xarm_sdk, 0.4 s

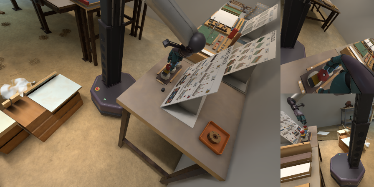R 490 17 950, 1 1 -100, -74 67 0, 51, tips 15 14 124, 24 80 126, 7 80 125, -10 40 66, -22 39 60. Base. Camera 794 -542 1412, -40 48 -78, 61 77 17
arm.set_servo_cartesian([489.7, 17.5, 950.1, -179.8, 0.6, -132.0])
arm.set_gripper_position(448)
arm.move_thumb(14.5, 14.2, 124.3)
arm.move_index(24.1, 79.9, 125.6)
arm.move_middle(6.5, 79.7, 125.2)
arm.move_ring(-9.8, 40.3, 65.7)
arm.move_little(-21.5, 38.8, 59.5)
base.move(0.0, 0.0, 0.0)

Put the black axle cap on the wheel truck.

arm.set_servo_cartesian([516.5, -13.0, 942.2, -179.9, 0.1, -76.5])
arm.set_gripper_position(446)
arm.move_thumb(14.7, 14.3, 124.4)
arm.move_index(24.2, 80.4, 125.5)
arm.move_middle(6.5, 79.9, 125.1)
arm.move_ring(-9.9, 40.4, 65.7)
arm.move_little(-21.0, 39.1, 59.6)
base.move(-0.1, 0.0, 0.0)
